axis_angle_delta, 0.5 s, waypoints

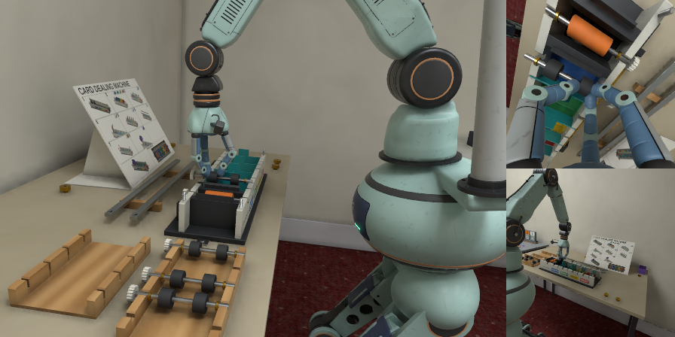R 410 14 107, -8 0 -100, 100 -2 -8, 12, tips 0 -26 146, 7 4 147, -7 4 148. Base. Camera 222 853 368, 10 -96 -28, -99 -12 7

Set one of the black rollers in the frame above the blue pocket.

position: 0.0 0.0 -2.2; rotation: -0.45 -0.89 -0.09 0.2; gripper: 2.0; thumb: 0.0 2.0 -0.9; index: -2.8 -1.5 -2.2; middle: 2.8 -1.6 -2.3
base: 0.0 0.0 0.0
